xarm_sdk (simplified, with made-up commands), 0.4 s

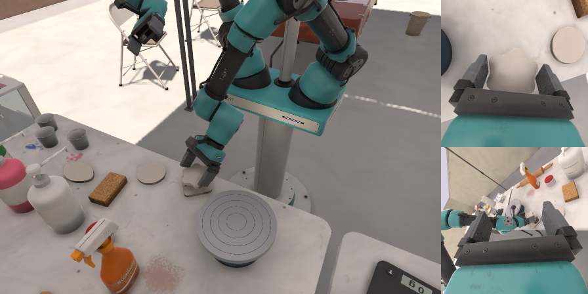R 463 -273 382, 82 54 -18, 34 -72 -60, 94. L 595 -12 71, 65 -22 -73, -33 -94 -1, 91. Camera 1018 381 683, -61 -43 -67, -56 83 -3
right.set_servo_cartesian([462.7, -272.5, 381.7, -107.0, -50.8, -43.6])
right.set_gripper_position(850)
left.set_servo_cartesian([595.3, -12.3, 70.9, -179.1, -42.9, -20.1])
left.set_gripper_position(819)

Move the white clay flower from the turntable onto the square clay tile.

right.set_servo_cartesian([462.7, -272.4, 381.7, -107.0, -50.9, -43.6])
left.set_servo_cartesian([591.2, -22.4, 34.0, -179.8, -42.2, -20.1])
left.set_gripper_position(741)
